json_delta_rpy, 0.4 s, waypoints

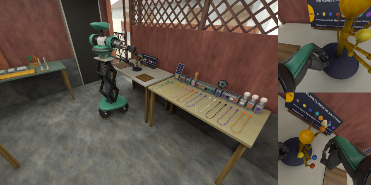R 440 -335 990, 0 0 -100, 93 -37 0, 2, tips 18 34 106, 18 58 108, 6 44 68, -10 42 60, -22 40 54. L 454 -199 840, 14 -52 -84, -97 -26 0, 6, tips 15 -36 124, 24 -57 125, 6 -58 125, -10 -41 66, -22 -39 60. Base. Camera -1255 -1616 1659, 68 51 -53, 60 -80 -1

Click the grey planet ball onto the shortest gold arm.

{"right": {"position": {"x": 20.4, "y": 40.0, "z": -9.6}, "rotation": {"roll": 0.4, "pitch": -0.1, "yaw": 3.4}, "grip": 0.00, "thumb": {"thumb_x": 0.1, "thumb_y": 2.0, "thumb_z": -1.0}, "index": {"index_x": 0.6, "index_y": -3.0, "index_z": -1.3}, "middle": {"middle_x": 0.1, "middle_y": 0.1, "middle_z": -0.2}, "ring": {"ring_x": 0.3, "ring_y": 0.3, "ring_z": -0.3}, "little": {"little_x": 0.8, "little_y": 0.5, "little_z": -0.5}}, "left": {"position": {"x": -1.1, "y": 2.9, "z": -12.9}, "rotation": {"roll": 0.4, "pitch": 0.9, "yaw": 0.3}, "grip": 0.12, "thumb": {"thumb_x": 0.5, "thumb_y": 0.1, "thumb_z": 0.7}, "index": {"index_x": 0.3, "index_y": 0.2, "index_z": 0.6}, "middle": {"middle_x": -0.1, "middle_y": -10.9, "middle_z": 5.9}, "ring": {"ring_x": 0.0, "ring_y": 0.0, "ring_z": 0.1}, "little": {"little_x": 0.4, "little_y": 0.0, "little_z": 0.5}}}
